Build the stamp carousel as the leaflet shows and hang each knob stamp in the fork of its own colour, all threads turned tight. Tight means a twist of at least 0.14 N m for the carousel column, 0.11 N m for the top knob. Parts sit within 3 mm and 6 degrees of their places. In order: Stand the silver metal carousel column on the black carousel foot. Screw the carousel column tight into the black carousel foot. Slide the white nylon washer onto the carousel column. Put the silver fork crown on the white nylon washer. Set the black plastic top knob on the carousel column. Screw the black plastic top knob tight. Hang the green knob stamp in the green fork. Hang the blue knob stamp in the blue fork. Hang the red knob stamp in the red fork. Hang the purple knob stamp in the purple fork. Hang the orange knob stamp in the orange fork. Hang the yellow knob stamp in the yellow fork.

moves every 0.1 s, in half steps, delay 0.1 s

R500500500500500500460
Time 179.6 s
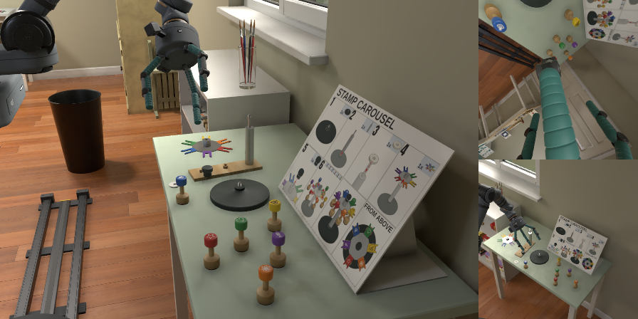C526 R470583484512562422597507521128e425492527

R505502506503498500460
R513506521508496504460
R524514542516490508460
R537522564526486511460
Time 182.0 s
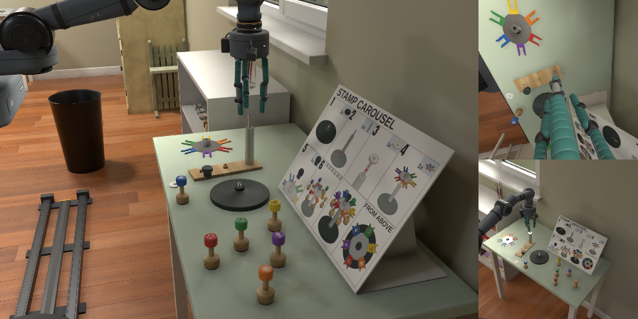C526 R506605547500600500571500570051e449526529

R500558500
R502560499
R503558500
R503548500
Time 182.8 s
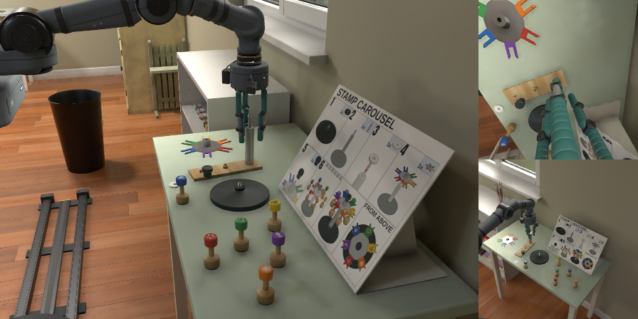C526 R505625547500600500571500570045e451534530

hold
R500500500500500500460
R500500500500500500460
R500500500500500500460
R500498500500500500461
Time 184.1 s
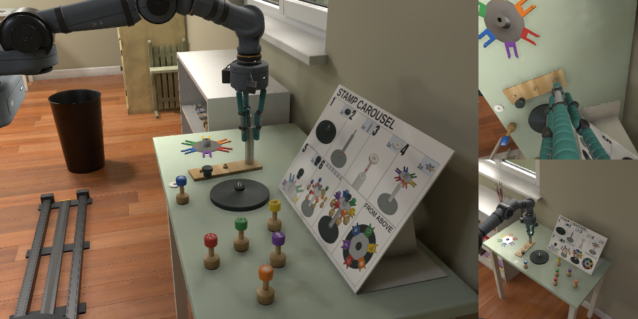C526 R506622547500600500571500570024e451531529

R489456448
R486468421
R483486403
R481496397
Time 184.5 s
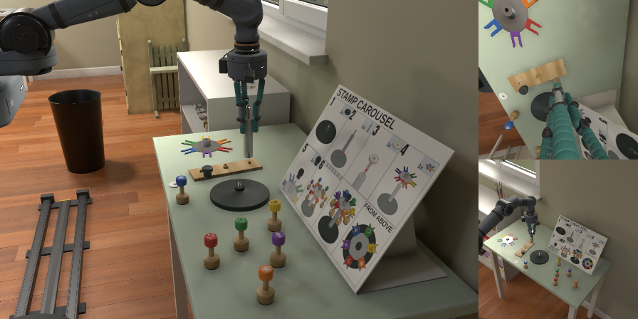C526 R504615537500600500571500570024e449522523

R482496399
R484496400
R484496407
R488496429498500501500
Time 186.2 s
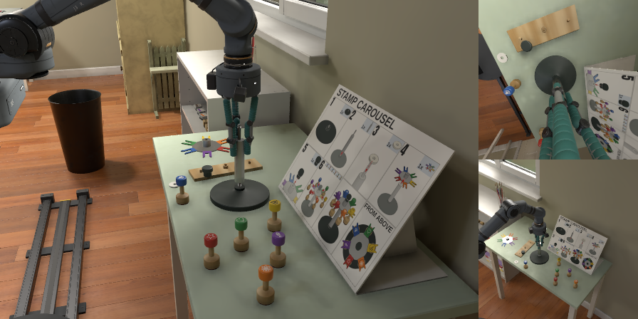C526 R499616504500600500571500570024e447512502

R500504500
R500504500
R500504500
R500506500
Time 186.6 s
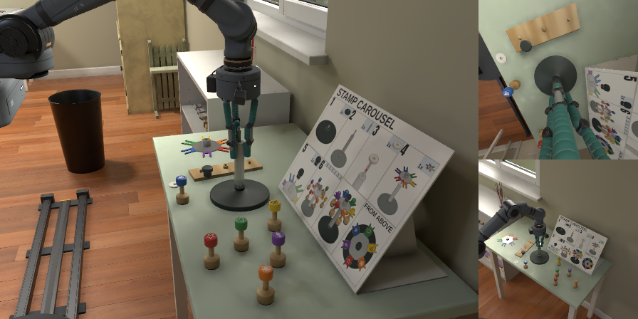C526 R499618504500600500571500570024e448513502

R500508500
hold
R500498500
hold
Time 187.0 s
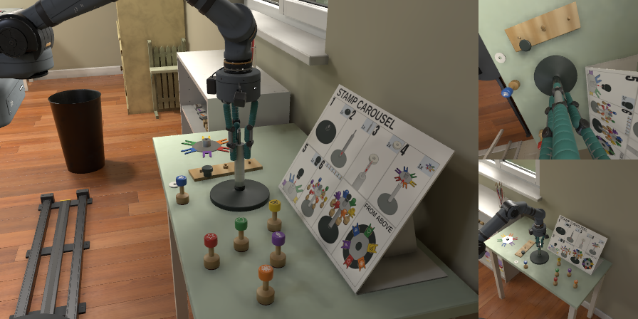C526 R499619504500600500572500570023e448513502

R500498503
hold
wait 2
R500500503502546499500
R498500501502590499500
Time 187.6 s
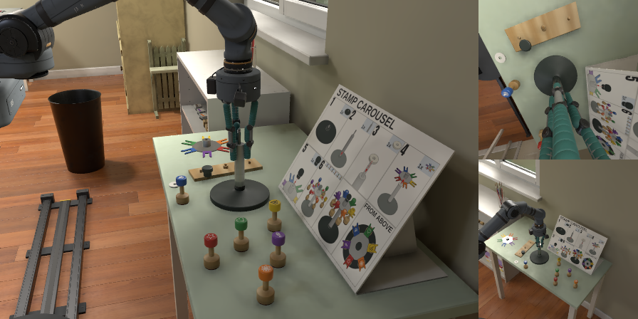C526 R499619504500600500574500567023e448513502

R500500503502608499500
R500500503502610499500
R498500501502610499500
R498500501500610497500
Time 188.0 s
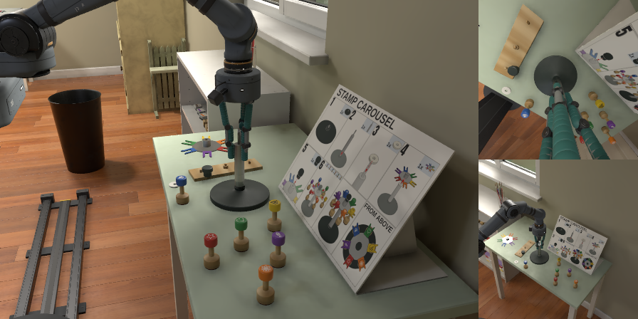C526 R499619504500600500600500504023e448513503

R498500501500610497500
R498500501500610497500
R498500501500608497500
R498500501500608497500
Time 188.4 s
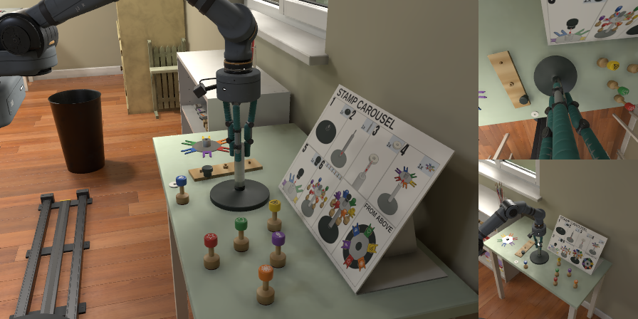C526 R499619504500600500571500430023e448514505

R498500501502610499500
R498500501502610499500
R498500501502610499500
R498500501500610497500
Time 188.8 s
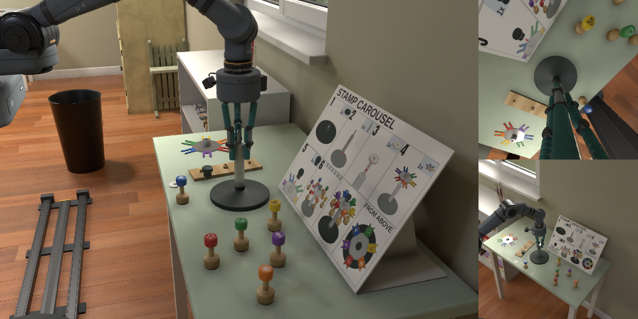C526 R499619504500600500488500401023e447515507

R498500501500610497500
R498500501500610497500
R498500501500608497500
R498500501500608497500
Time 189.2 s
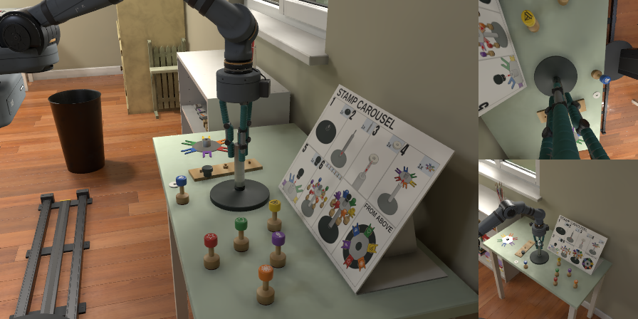C526 R499619504500600500420499441023e447516509

R498500501500610497500
R498500501500610497500
R498500501502610499500
R498500501502610499500e494516509
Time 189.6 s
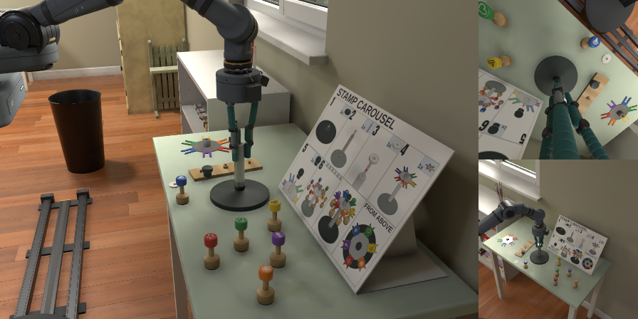C526 R499619504500600500402500517023e446518510

R498500501500610497500
R498500501500610497500
R498500501500610497500
R498500501500604497500
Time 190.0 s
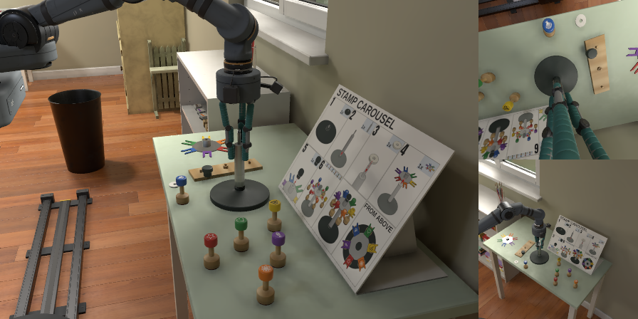C526 R499619504500600500437500578023e445521511

R498500501502578499500
R498500501502552499500
R498500501502540499500
R498500501502536499500
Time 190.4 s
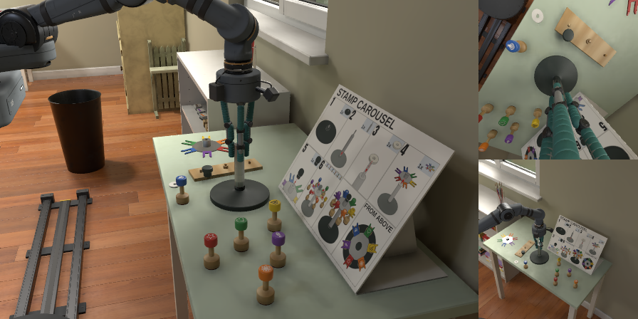C526 R499619504500600500492500600023e444522512

R498500501500536500500
R498500501500534500500
R498500501500520500500
hold
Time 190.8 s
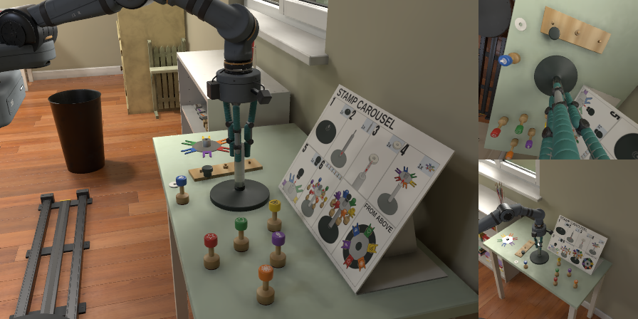C526 R499619504500600500519500598023e444523513

hold
R498500501500494500510
R500500500500482500509
R499500498500446500500
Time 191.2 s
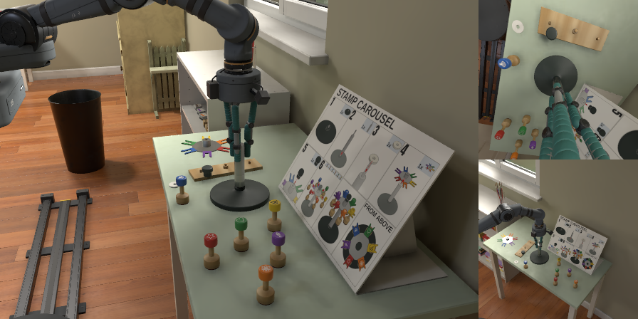C526 R499619504500600500519500598027e444523513

R500500497500410500500
R502500499500392500500
R500500500500390500500
R500500500500390500500
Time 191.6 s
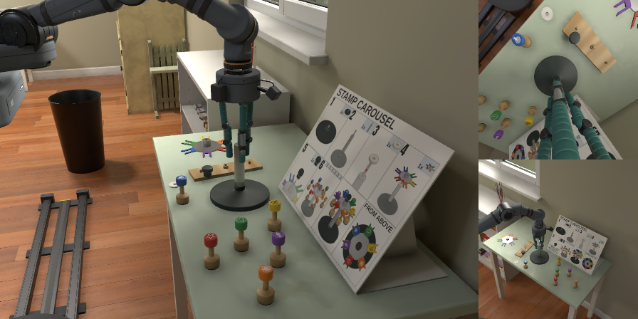C526 R499619504500600500464500593033e445521512

R500500500500392500500
R500500500500390500500
R500500500498390501500
R500500500498390501500
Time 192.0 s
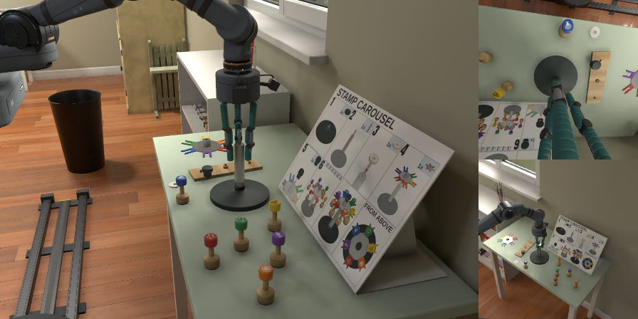C526 R498619504500600500407500538033e445518510

R500500500500390500500
R500500500501392502500
R500500500501392502500
R500500500500390500500
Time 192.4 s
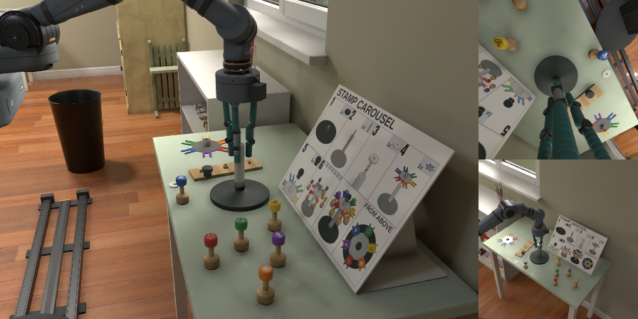C526 R498619504500600500414500449033e447516508

R502500499500396500500
R500500500498422501500
R499500498500448500500
R500500500500460500500
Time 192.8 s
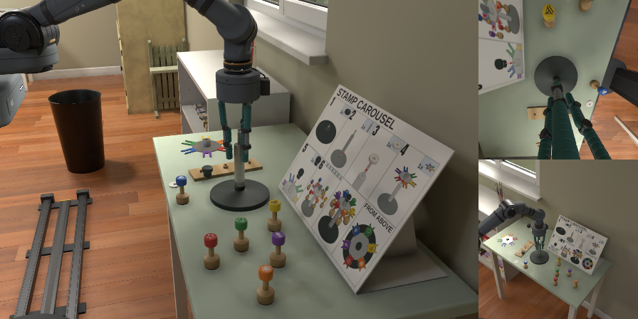C526 R499619504500600500460500409033e447515507

R500500500500464500500
R501500502500464500500
R500500500500460500500
R500500500498434501500
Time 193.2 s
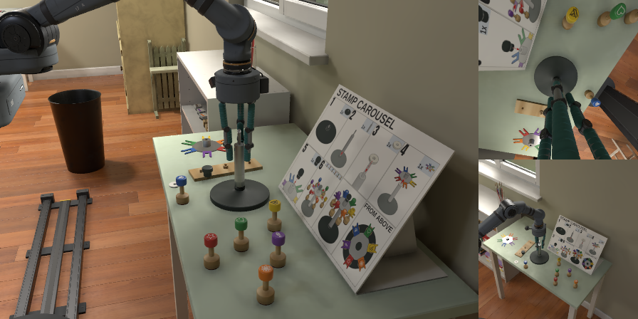C526 R499619504501600500488500401033e447514507

R500500500498408501500
R500500500501394502500
R500500500501390502500
R500500500498390501500
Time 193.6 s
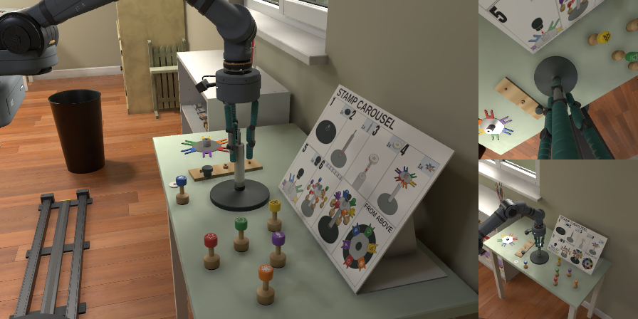C526 R499619504500600500556500417033e448514504

R500500500498396501500
R500500500500420500500
R500500500500448500500
R500500500500462500500
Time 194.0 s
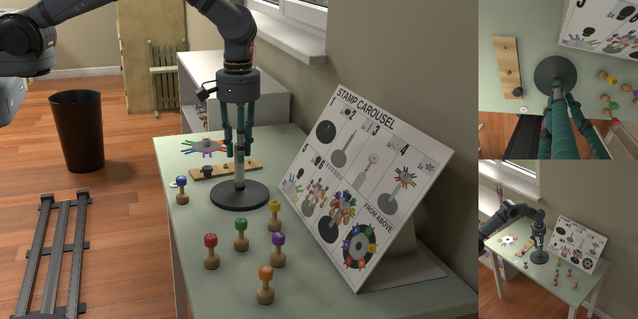C526 R499619504500600500594500466033e448513503

R500500500500464500500
R500500500500464500500
R500500500500460500500
R500500500498434501500
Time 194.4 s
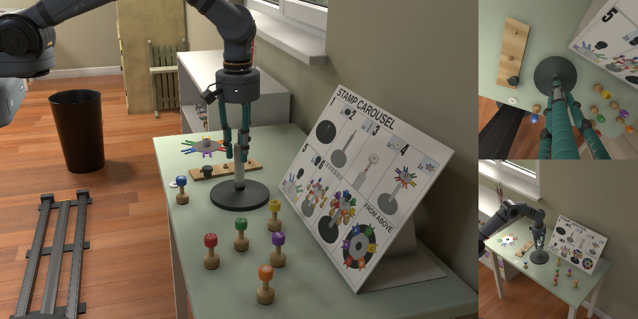C526 R499619504501600500600499498033e448513502

R500500500498406501500
R500500500500394503500
R500500500501398502488
R500500500500434500500
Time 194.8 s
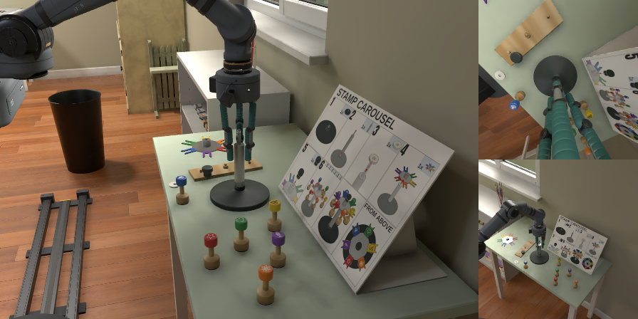C526 R499619504500600499585500553033e448513501

R500500500500474500500
R501500502500492500500
R500500500500496500500
R500500500500496500500
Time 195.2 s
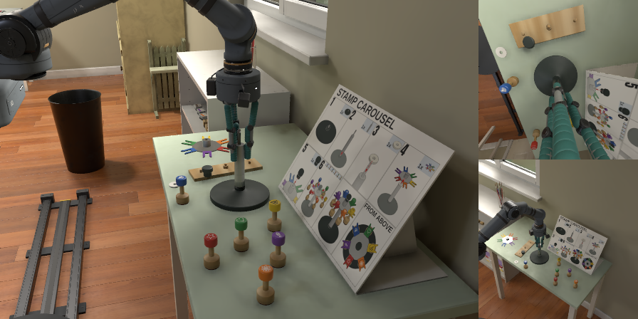C526 R498619504500600500564500577024e448514501

R500500500500504500496
R500500500500544500500
R500500500500586500500
R500500500502608499500e499498516
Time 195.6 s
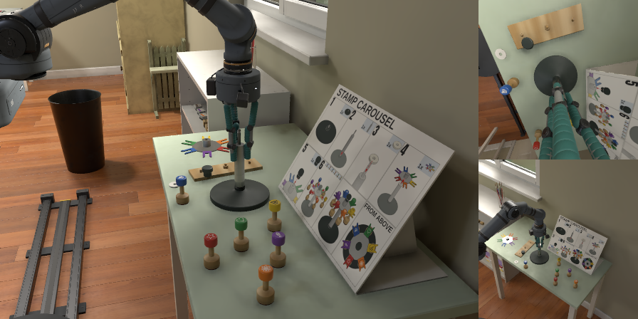C526 R498619504500600500578500562024e448514501

R500500500502612499500
R500500500499612498500
R500500500500610500500
R500500500502610499500
